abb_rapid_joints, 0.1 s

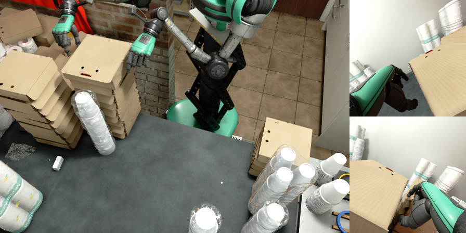R joints 53 12 -10 63 63 -72 -35, 650 -105 414, 12 43 -90, 67 63 39, 37, tips 17 11 124, 15 82 125, 6 44 74, -10 40 66, -21 39 59. L joints 21 1 -35 121 -41 -102 59, 479 102 410, 44 7 -90, -68 -62 -38, 37, tips 17 -11 125, 15 -82 126, 6 -44 74, -10 -40 66, -22 -39 60. Torso joints 445. Base. Camera 712 849 1192, -27 -48 -83, -86 51 -2
T_ROB_R: MoveAbsJ [52.6,11.8,-10.1,62.7,62.9,-72.2,-34.8], vmax, fine, tool0;
T_ROB_R: g_MoveTo 36.9;
T_ROB_R: Set_thumb [17.2,11.1,124.3];
T_ROB_R: Set_index [15.3,82.4,125.5];
T_ROB_R: Set_middle [6.3,43.7,74.1];
T_ROB_R: Set_ring [-9.9,40.2,65.9];
T_ROB_R: Set_little [-21.4,39.5,59.3];
T_ROB_L: MoveAbsJ [20.8,1.3,-35.3,120.8,-41.4,-101.6,58.7], vmax, fine, tool0;
T_ROB_L: g_MoveTo 37.0;
T_ROB_L: Set_thumb [16.7,-10.9,124.7];
T_ROB_L: Set_index [15.1,-82.3,125.6];
T_ROB_L: Set_middle [6.3,-43.7,74.4];
T_ROB_L: Set_ring [-9.7,-40.2,66.1];
T_ROB_L: Set_little [-21.5,-38.9,59.8];
Set_torso [444.8];
Set_base [0.0,0.0,0.0];

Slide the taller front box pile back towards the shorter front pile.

T_ROB_R: MoveAbsJ [51.0,13.9,-8.8,65.3,64.1,-74.0,-34.9], vmax, fine, tool0;
T_ROB_R: g_MoveTo 40.0;
T_ROB_R: Set_thumb [15.2,11.1,124.3];
T_ROB_R: Set_index [15.3,83.4,125.5];
T_ROB_R: Set_middle [6.3,43.4,74.6];
T_ROB_R: Set_ring [-9.9,40.2,65.7];
T_ROB_R: Set_little [-21.1,39.5,59.3];
T_ROB_L: MoveAbsJ [19.0,2.5,-35.3,123.5,-41.6,-102.1,58.3], vmax, fine, tool0;
T_ROB_L: g_MoveTo 39.9;
T_ROB_L: Set_thumb [14.7,-9.9,124.7];
T_ROB_L: Set_index [15.1,-83.3,125.6];
T_ROB_L: Set_middle [6.3,-43.7,74.0];
T_ROB_L: Set_ring [-9.8,-39.6,66.2];
T_ROB_L: Set_little [-21.0,-38.9,60.0];
Set_base [0.1,0.1,0.0];
